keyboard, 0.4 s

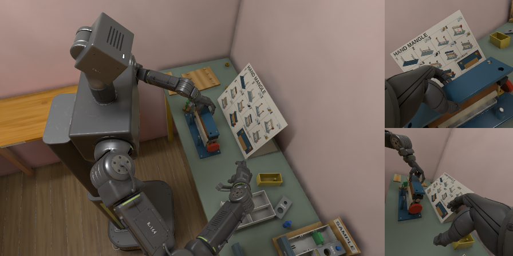R 201 956 418, -14 90 41, 48 -30 83, 67, tips 13 0 105, 20 79 106, 5 79 106, -8 34 55, -18 33 50. L 103 1026 763, 7 97 -22, -95 0 -30, 46, tips 13 -10 105, 20 -69 105, 6 -69 105, -8 -35 47, -18 -35 42. Base. Camera 2050, 3 83 55, 100 -3 0

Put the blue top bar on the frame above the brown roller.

L> f8 w1 x15
